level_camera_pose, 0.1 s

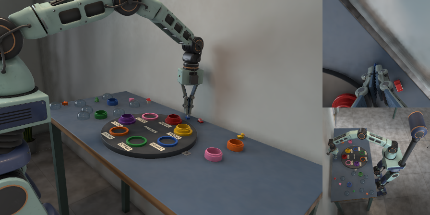R 130 371 1047, 0 100 1, 96 0 26, 1. Base. Camera 412, 1 33 94, 100 -4 0
R533593512500600501596500526001 B500500500

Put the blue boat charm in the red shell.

R532591512500600501599500515000
